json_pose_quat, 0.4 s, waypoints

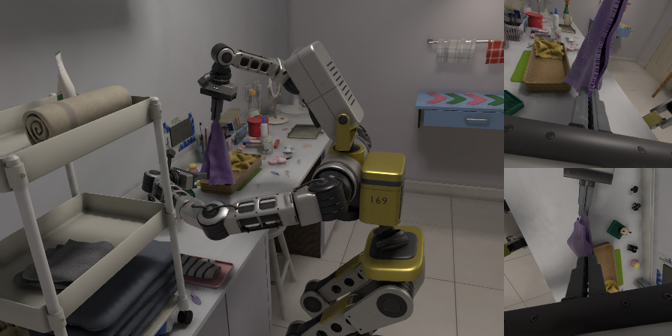R 484 -56 1111, 22 -1 -98, 98 -1 22, 4. L 529 -1 917, -32 -92 -24, -94 33 0, 3. Base. Camera -159 1219 1492, 35 -86 -37, -93 -36 -6
{"right": {"position": [0.484, -0.056, 1.111], "rotation": [0.082, 0.706, 0.700, 0.073], "gripper": 0.004}, "left": {"position": [0.529, -0.001, 0.917], "rotation": [0.502, 0.454, -0.643, 0.358], "gripper": 0.003}, "base": [0.000, 0.000, 0.000]}

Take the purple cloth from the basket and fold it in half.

{"right": {"position": [0.482, -0.056, 1.111], "rotation": [0.079, 0.706, 0.700, 0.068], "gripper": 0.006}, "left": {"position": [0.526, 0.007, 0.918], "rotation": [0.485, 0.470, -0.653, 0.345], "gripper": 0.000}}
